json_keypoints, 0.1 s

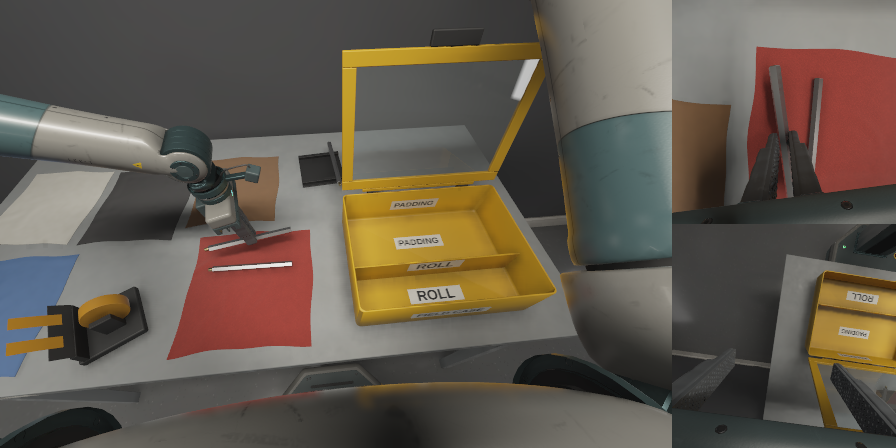R 482 -570 1322, 0 0 -100, 0 100 0, 128. L 490 167 927, 3 -12 -99, -98 -20 -1, 14. Base. Head -6 54. Camera 128 -7 1459, 58 -6 -82, -10 -100 0
{"right": {"points": [481.7, -570.1, 1441.9, 481.5, -643.9, 1321.7, 481.6, -495.9, 1322.0]}, "left": {"points": [486.3, 181.4, 1045.6, 473.4, 163.7, 926.4, 506.7, 170.4, 926.6]}, "base": [0.0, 0.0, 0.000], "head": [-0.099, 0.949]}

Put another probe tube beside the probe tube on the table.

{"right": {"points": [481.9, -570.4, 1441.7, 481.7, -644.0, 1321.5, 481.7, -496.0, 1321.9]}, "left": {"points": [462.7, 187.7, 1027.1, 448.7, 172.8, 908.0, 478.4, 173.0, 908.1]}, "base": [0.0, -0.1, 0.000]}
